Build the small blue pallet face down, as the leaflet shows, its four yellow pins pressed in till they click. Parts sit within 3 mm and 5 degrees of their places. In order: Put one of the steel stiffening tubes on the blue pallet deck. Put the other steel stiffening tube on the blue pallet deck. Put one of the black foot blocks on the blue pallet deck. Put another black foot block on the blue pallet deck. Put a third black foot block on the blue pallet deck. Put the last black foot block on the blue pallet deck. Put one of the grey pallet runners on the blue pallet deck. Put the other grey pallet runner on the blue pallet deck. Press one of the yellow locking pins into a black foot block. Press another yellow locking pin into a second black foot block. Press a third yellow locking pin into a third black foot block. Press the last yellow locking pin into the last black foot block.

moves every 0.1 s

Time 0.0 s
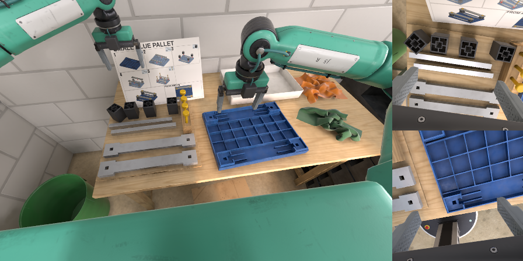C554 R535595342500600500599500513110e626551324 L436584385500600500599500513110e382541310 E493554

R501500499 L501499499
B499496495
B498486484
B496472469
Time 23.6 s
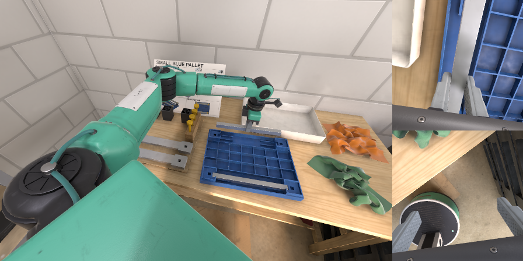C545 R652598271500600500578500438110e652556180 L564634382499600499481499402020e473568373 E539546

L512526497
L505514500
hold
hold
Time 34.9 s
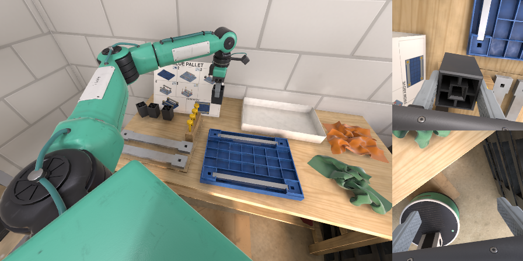C545 R652598271500600500578500438110e652556180 L529598405500600500475500403049e442553374 E539546

L551513480500499500500e540500503
L550516481500499500500
L549516482500499500500
L549518482500499499500
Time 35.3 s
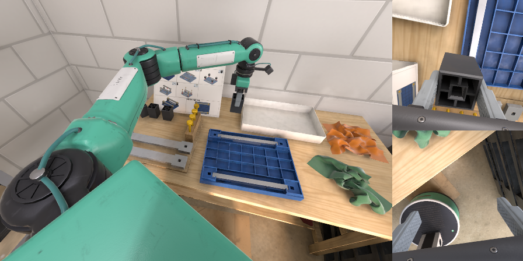C545 R652598271500600500578500438110e652556180 L550604397499600500477499403049e461554375 E539546

L549518482500499499500
L549519481500499500500e546507493
L549519481500499500500e546506491
L548519482500499499500e545507488
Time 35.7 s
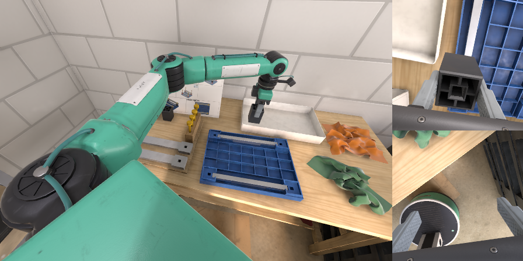C545 R652599271500600500578500438110e652557180 L572612388499600499478499402049e481558372 E539546

L547519482e544510485
L547519482500499500500e546510481
L548522482500498500500e549508477
L546525483
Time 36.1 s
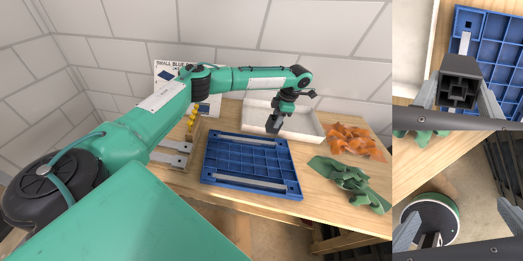C545 R652598271500600500578500438110e652556180 L593620380499600498481498402049e502562364 E539546

L543525485
L529525490
L516522494
L507513499
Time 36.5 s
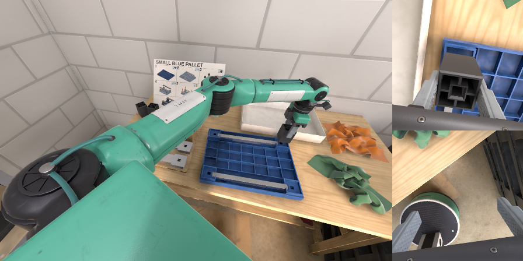C545 R652598271500600500578500438110e651556180 L606630374499600499481499402049e516567354 E539546

hold
hold
hold
hold
L499501501
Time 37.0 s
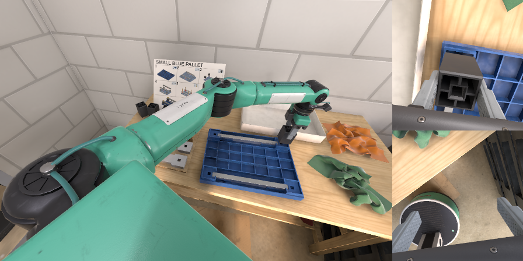C545 R652598271500600500578500438110e652556180 L607631374500600499481499402049e517567353 E539546

L498501501
hold
hold
hold
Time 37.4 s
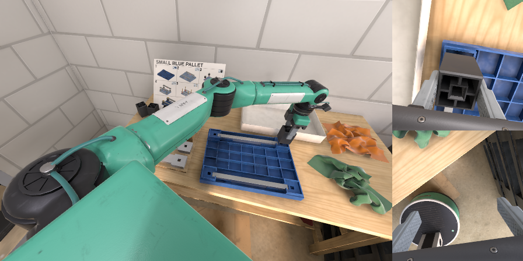C545 R652598271500600500578500438110e652556180 L606631374500600499481499402049e517568354 E539546

L500506500
L500511500
L500511501
L500508501
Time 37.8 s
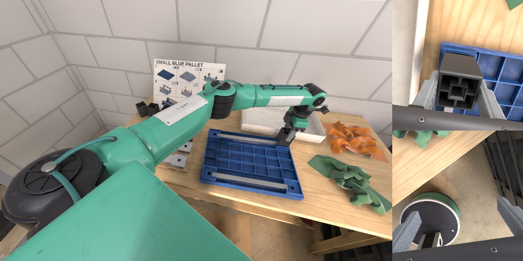C545 R652598271500600500578500438110e652556180 L607634374500600499481499402049e517569353 E539546

L499509501
L499511501
hold
L500503501
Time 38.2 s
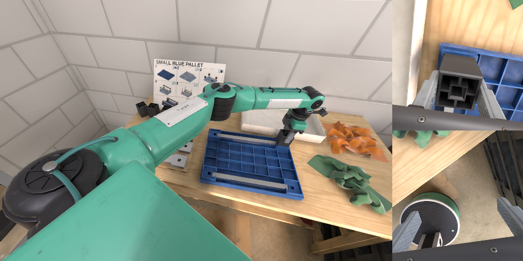C545 R652597271500600500578500438110e652556180 L607637374500600499481499402049e517571353 E539546

hold
hold
L500503502500500500513
hold
hold
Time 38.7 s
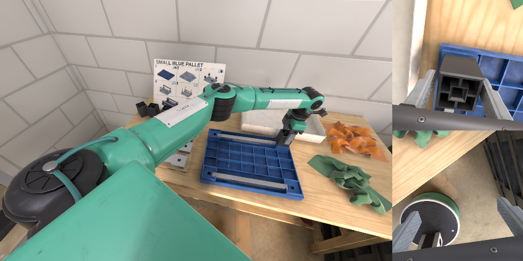C545 R652598271500600500578500438110e652556180 L607638374500600499481499402062e517571353 E539546

L499501501
L499492501
L499478501
L492466504500500500506e490480510
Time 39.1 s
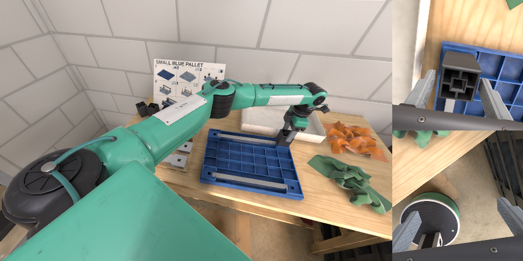C545 R652598271500600500578500438110e652556180 L606631374500600499481499402063e516569353 E539546

L479463508e476476520
Re500500500 L465470514
L454485518
L449493520499501500500
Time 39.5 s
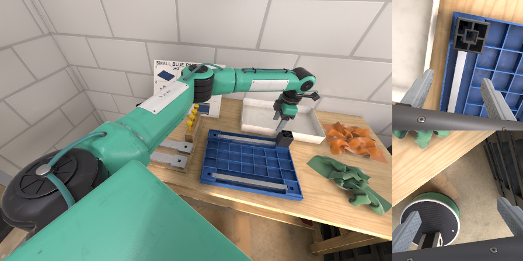C545 R652599271500600500578500438110e652557180 L590621380500600500481500402068e501562364 E539546

L447499519
L448497520
L447497520
L447497520
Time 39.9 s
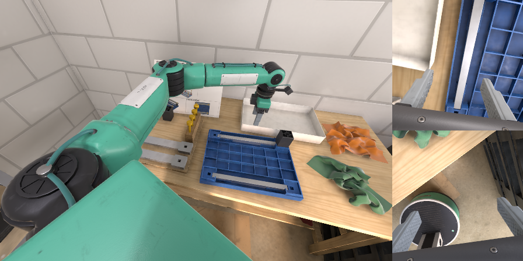C545 R652599271500600500578500438110e652557180 L567619388500600500480500402068e478562372 E539546

L448498520499501500500e452495509
L448498520
L448497520500501501500
L448497520
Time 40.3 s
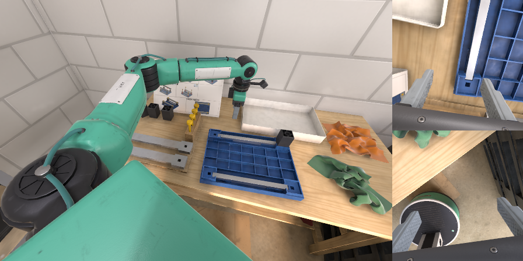C545 R652598271500600500578500438110e652556180 L544617397500600500478500402068e457560375 E539546

L448498520
L448498520e455496496
L448497520500501500500e457495494
L449497520e458497492
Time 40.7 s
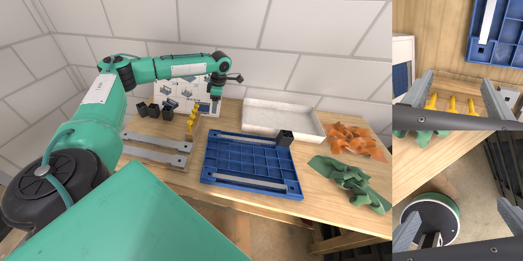C545 R652598271500600500578500438110e652557180 L521616405500600500478500403068e437559373 E539546

L448498520e461498491
L449500520
L449503520500501500500
L449506520
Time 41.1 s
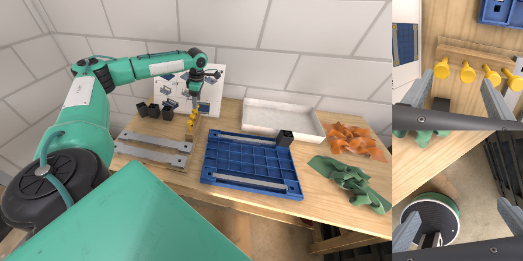C545 R652598271500600500578500438110e652557180 L499616413501600500477500403068e420559368 E539546

L449510520
L450513520500501501500
L451516519
L452519518e476499487
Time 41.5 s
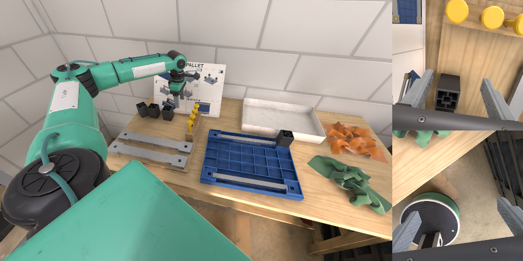C545 R652598271500600500578500438110e652557180 L476622421500600500476500403068e408561362 E539546

L452522518
L460520516
L469516512
L482510508
